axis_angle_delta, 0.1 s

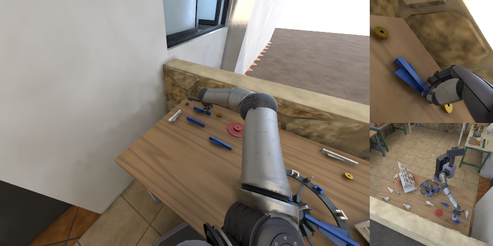R 611 -420 25, 0 0 -100, 56 -83 0, 6, tips 13 31 104, 20 50 106, 5 49 106, -9 34 53. Base. Head -26 46. Camera 124 -37 536, 63 -30 -72, -43 -90 0

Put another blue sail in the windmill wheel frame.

position: 0.0 0.0 0.7; gripper: 0.0; thumb: 0.1 1.3 -0.5; index: -0.1 -0.8 -0.3; middle: -0.1 -0.7 -0.4; ring: 0.0 0.0 -0.1
head: 0.1 0.0
